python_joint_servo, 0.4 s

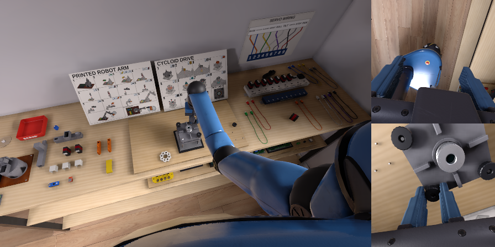R joints -2 27 71 0 -97 17, 595 -195 982, 0 0 -100, 25 97 0, 24. L joints 86 -2 115 0 -113 0, 103 547 1012, 0 1 -100, 100 -8 0, 94. Torso joints 845. Base. Head -15 57. Camera 99 -18 1758, 53 -14 -84, -26 -97 0
right.servo_j([-0.039, 0.464, 1.236, 0.001, -1.701, 0.296])
right.gripper.move(0.024)
left.servo_j([1.504, -0.035, 2.009, 0.000, -1.966, -0.008])
left.gripper.move(0.094)
torso.move(0.845)
base.move(0.000, 0.000, 0.000)
head.move(-0.259, 0.993)

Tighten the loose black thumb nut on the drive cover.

right.servo_j([-0.039, 0.460, 1.243, 0.002, -1.703, 1.254])
right.gripper.move(0.000)
left.servo_j([1.505, -0.034, 2.007, 0.000, -1.966, -0.009])
